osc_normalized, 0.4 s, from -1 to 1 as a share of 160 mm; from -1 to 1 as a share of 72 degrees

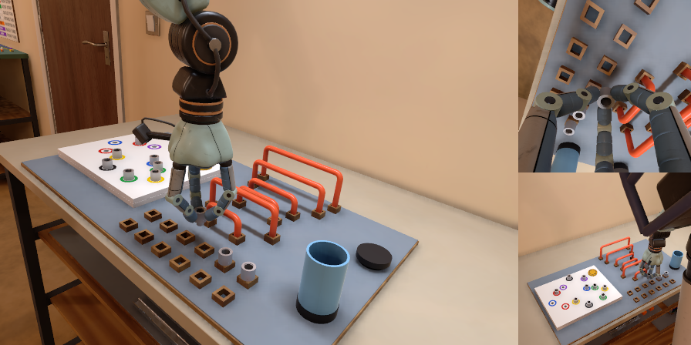R 374 -134 73, 1 -1 -100, 100 1 1, 15, tips 0 -15 145, 15 8 145, -14 8 145. Base. Camera 51 -501 362, 72 57 -40, 65 -75 9

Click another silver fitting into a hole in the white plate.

[0.228, 0.513, 0.106, 0.000, 0.000, 0.000, 1.00, 0.000, 0.007, -0.006, -0.014, -0.007, -0.007, 0.007, -0.012, -0.007, 0.000, 0.000, 0.000]
